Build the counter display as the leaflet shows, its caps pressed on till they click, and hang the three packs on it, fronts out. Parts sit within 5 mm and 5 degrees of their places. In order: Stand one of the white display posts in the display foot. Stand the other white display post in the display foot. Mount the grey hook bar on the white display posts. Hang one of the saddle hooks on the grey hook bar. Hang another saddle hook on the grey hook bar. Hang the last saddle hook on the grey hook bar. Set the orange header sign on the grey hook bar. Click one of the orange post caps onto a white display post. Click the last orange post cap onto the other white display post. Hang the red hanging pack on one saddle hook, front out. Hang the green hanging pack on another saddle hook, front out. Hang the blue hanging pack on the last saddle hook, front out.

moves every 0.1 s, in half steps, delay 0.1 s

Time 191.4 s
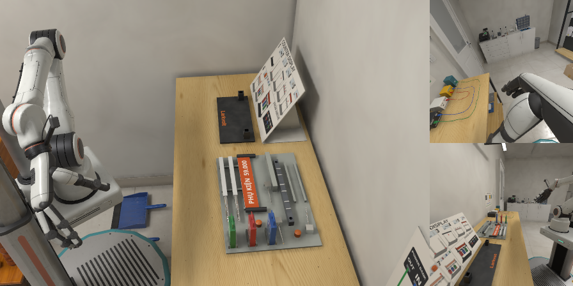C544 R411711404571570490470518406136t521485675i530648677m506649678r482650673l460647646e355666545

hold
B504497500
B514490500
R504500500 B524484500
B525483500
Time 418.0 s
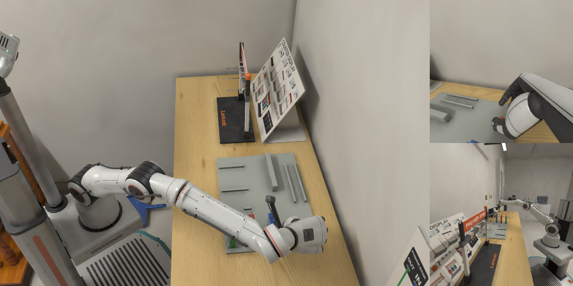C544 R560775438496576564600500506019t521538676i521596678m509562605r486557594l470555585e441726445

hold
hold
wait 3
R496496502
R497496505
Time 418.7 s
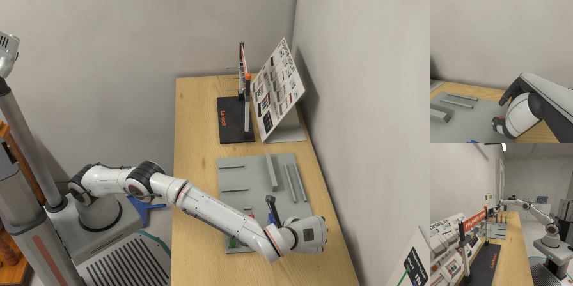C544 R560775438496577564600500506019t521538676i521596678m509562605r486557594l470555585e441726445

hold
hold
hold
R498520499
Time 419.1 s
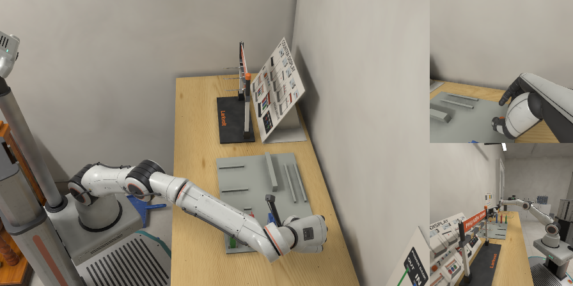C544 R560775438496577564600500506019t521538676i521596678m509562605r486557594l470555585e441725445

R497540498500502500500
R497548498
R498538499
R500532500
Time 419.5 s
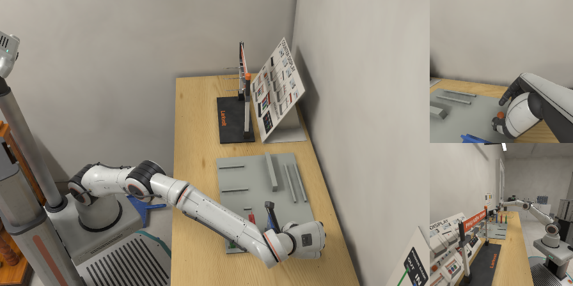C544 R559783438496577564600500506019t521538676i521596678m509562605r486557594l470555585e441726445

R499524502
R497510501
R497500501
hold
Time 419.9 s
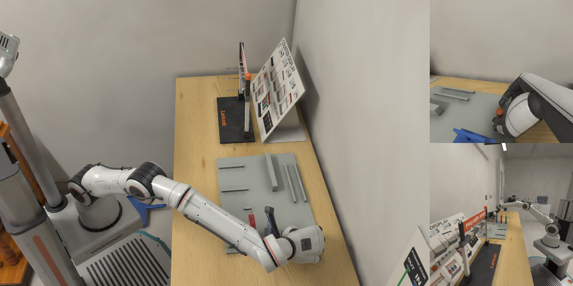C544 R560787438496577564600500506019t521538676i521596678m509562605r486557594l470555585e441727445

hold
R499500502t501503501i500495500
R499502502
R497502501t500504500i500494500
Rt500505500i500494500
Rt500505500i500494500
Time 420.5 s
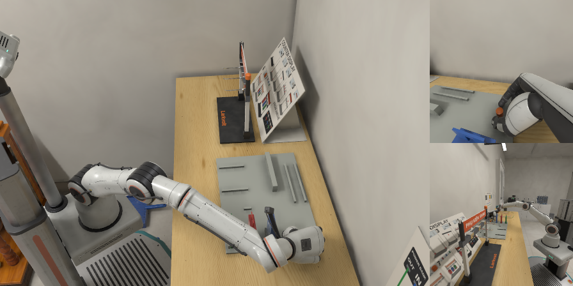C544 R560788438496577564600500506014t521541677i522591678m509562605r486557594l470555585e441727445

Rt500505500i501494500
Rt500505500i501494500
Rt500506498i501494498m500500499r500500499
Rt502517495i503483494m500500496r500500496l500501497
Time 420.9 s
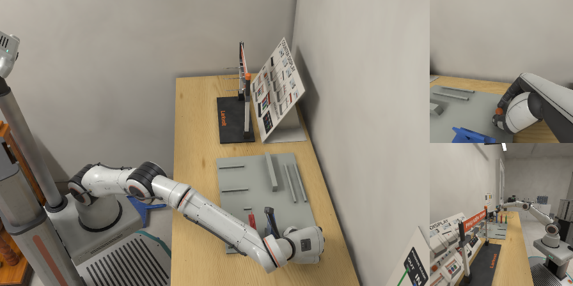C544 R559788438496577564600500506007t521546677i522585679m509562606r486557594l470555585e441727445

Rt503527490i505474489m500499495l501500496
Rt503530489i505472488m500500495r500500496l501501496
Rt503530489i504471488m500500495r500500496l501501496
Rm500500496r500500496
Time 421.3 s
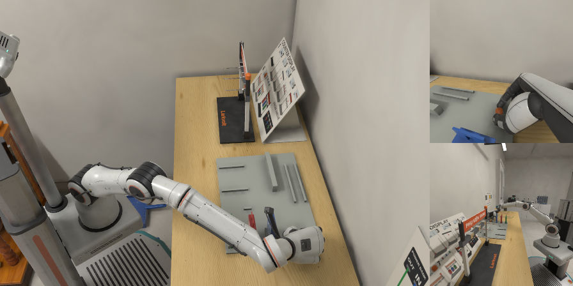C544 R559788438496577564600500506003t521548676i525584678m509562600r486557590l470556581e441727445

Rt505526491i503474490m500500496r500501496l500501497
R499494502t505519494i502481493m500500496r500501496l500501497
R499472502t504513497i500487496m500500496r500501496l500501497
R497448505499500502500m500500496r499501496l500501497
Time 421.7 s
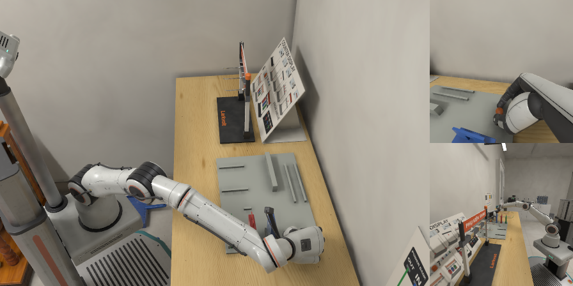C544 R560788438496577564600500506004t521548676i524584678m509562595r486558585l470558576e441727445

R500430523498498503500t503515495i502485495m500501496r499501497l500501497
R504424547499496506500t502517495i503483495r499502498l500501498
R506432574499494509500t502520494i503480493m500502498
R507440591499492509500t502522493i504477492m500501499r500502499
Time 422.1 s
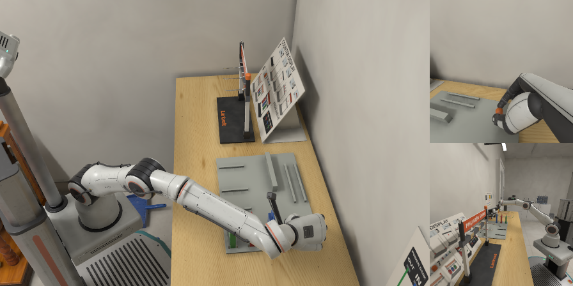C544 R560775443494577563600503507005t522547676i522584678m509563590r486559580l469559573e441724447

R505446598497492508500t503525491i505475490r500502499
R504448599496494510500t503528490i505472489
R502448600497496508500t503529489i504471488
R498454598497496508500
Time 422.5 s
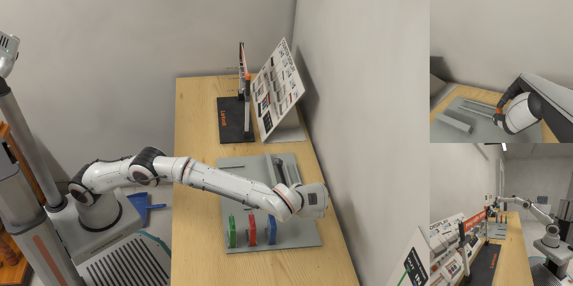C544 R561761466485578561599511512005t522548676i523584678m509564589r486561580l469559572e443720459

R496452601500496507500
R495452598499498506500
R492452601499498506500
R490450600499498506500
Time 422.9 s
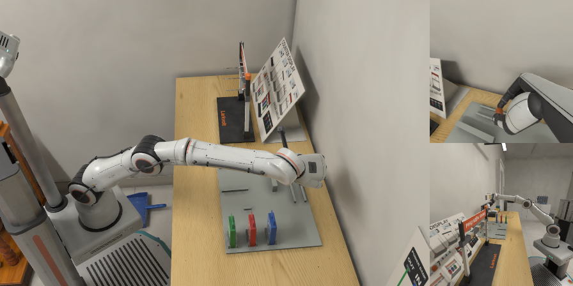C544 R561752487479577560598516513005t522548676i522584678m509564589r486561580l469559572e443716468

R488452599
R485450599499500502500
R482452597499500502500
R481452599499502502500
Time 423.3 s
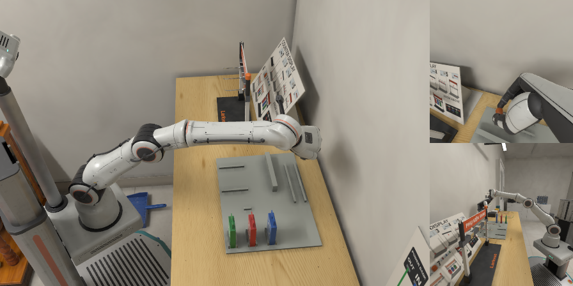C544 R559743506477577559597519514005t522548676i522584678m509564589r486561580l469559572e442713475

R481452599
R480452596500502500500
R478452597498502499500
R475454597498502499500
